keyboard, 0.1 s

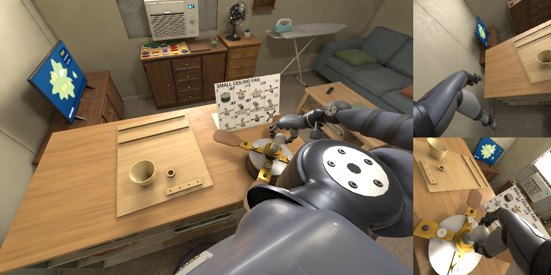R 312 521 425, 3 100 2, -78 1 63, 39, tips 15 19 124, 23 73 125, 6 74 125, -10 43 56, -22 42 51. L -465 279 -37, 0 100 0, 64 0 -77, 96, tips 15 12 123, 21 -106 124, 4 -106 125, -13 -107 122, -28 -104 102. Base. Head -40 50. Camera 762, 0 77 64, 100 0 0

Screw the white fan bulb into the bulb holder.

R> x1 thumb -1 -3 0 index 0 3 0 middle 0 2 0
